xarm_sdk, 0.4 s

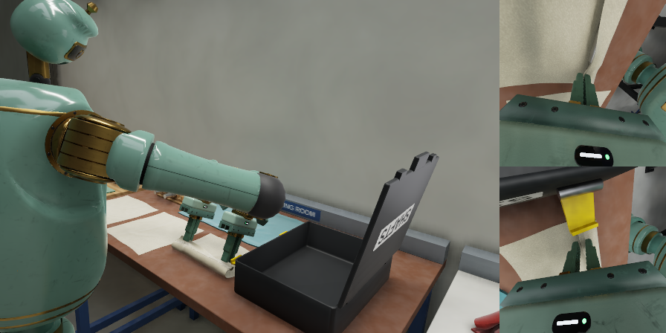R 424 -219 35, -43 0 -90, -90 0 43, 12. L 427 -46 35, -42 1 -91, -91 0 42, 2. Base. Camera -203 -805 509, 75 62 -24, 65 -76 4
right.set_servo_cartesian([424.4, -219.0, 35.0, 154.6, 0.0, -89.9])
right.set_gripper_position(91)
left.set_servo_cartesian([427.1, -46.1, 35.2, 155.1, 0.8, -90.1])
left.set_gripper_position(13)
base.move(0.0, 0.0, 0.0)

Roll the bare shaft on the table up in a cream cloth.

right.set_servo_cartesian([429.5, -218.7, 34.1, 155.0, -0.2, -89.8])
right.set_gripper_position(129)
left.set_servo_cartesian([431.7, -46.5, 34.3, 155.2, 0.8, -90.1])
left.set_gripper_position(129)
